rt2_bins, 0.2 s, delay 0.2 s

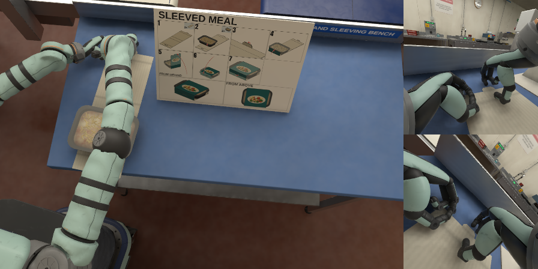R 759 -121 899, -5 0 -100, 99 10 -5, 18, tips 14 18 91, 14 61 92, 5 37 62. L 742 -71 900, 8 -79 -61, -100 -10 0, 0, tips 15 -34 90, 17 -42 92, 5 -37 58. Base. Camera 250 -514 1963, 28 8 -96, 30 -95 1

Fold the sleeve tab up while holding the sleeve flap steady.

0 125 128 127 128 128 128 197 128 128 128 128 128 128 128 128 128 128 128 127 128 128 128 255 128 128 128 128 128 129 128 128 127 128 128 128
